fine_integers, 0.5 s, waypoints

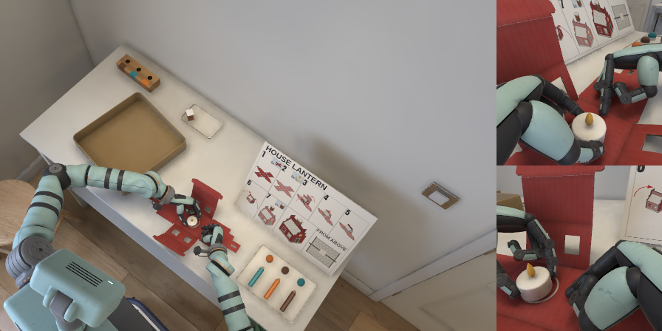R 538 21 11, -11 74 -66, 99 15 0, 0, tips 18 37 68, 14 41 105, 5 36 63. L 532 70 20, -28 -64 -71, -92 39 0, 18, tips 13 -17 104, 14 -59 105, 5 -37 53. Base. Camera 233 -330 1549, 35 24 -91, 68 -73 7
53838,2113,1097,-15655,-18271,-7113,0,1801,3715,6781,1424,4105,10489,489,3619,6284,53158,6950,2023,13436,-20329,5495,1835,1299,-1719,10438,1352,-5917,10522,512,-3709,5330,0,0,0

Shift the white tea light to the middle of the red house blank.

54003,2070,354,-15744,-18279,-6996,0,1799,3728,6782,924,5504,10688,487,3618,6274,53839,7181,1527,13428,-20313,5482,341,1499,-3019,10138,1489,-4645,10225,512,-3809,5231,-7,-19,0
